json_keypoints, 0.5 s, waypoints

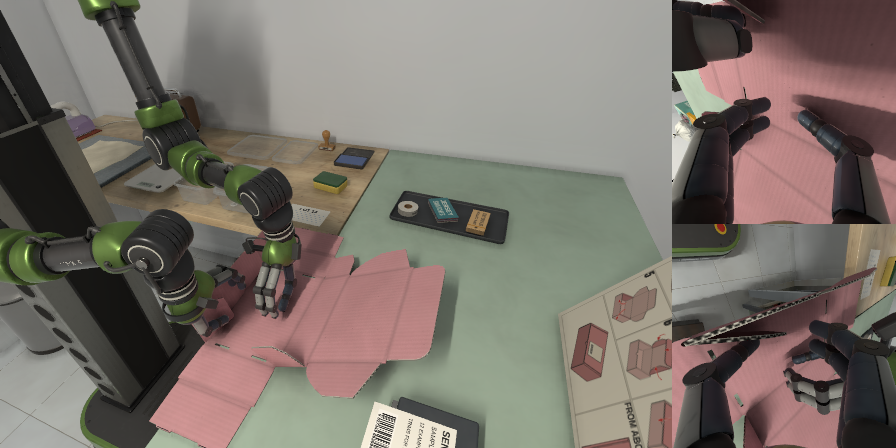R 429 -43 56, 2 63 -78, 4 78 63, 54, tips 0 -36 145, 12 35 146, -12 35 146. L 512 -7 31, 9 -57 -82, 7 82 -56, 30, tips 0 24 145, 12 -23 146, -12 -23 146. Base. Camera 818 -402 588, -31 74 -59, 93 36 -4
{"right": {"points": [426.3, -118.6, 148.8, 427.2, -71.8, 32.2, 430.4, -14.1, 79.1], "thumb": [0.0, -36.0, 145.1], "index": [11.5, 35.4, 146.3], "middle": [-11.5, 35.4, 146.3]}, "left": {"points": [501.4, 61.0, 129.7, 513.4, 13.4, 17.4, 510.0, -27.5, 45.4], "thumb": [0.0, 24.0, 145.1], "index": [11.5, -22.8, 146.2], "middle": [-11.5, -22.8, 146.2]}, "base": [0.0, 0.0, 0.000]}

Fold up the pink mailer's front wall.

{"right": {"points": [428.1, -206.2, 157.5, 441.9, -150.4, 45.6, 443.4, -96.2, 98.4], "thumb": [0.0, -36.3, 145.1]}, "left": {"points": [499.5, 61.2, 122.0, 511.3, 20.7, 4.7, 507.2, -34.7, 42.8], "thumb": [0.0, 42.0, 148.0], "index": [11.5, -23.1, 146.0], "middle": [-11.5, -23.1, 146.0]}, "base": [0.1, 0.0, 0.000]}
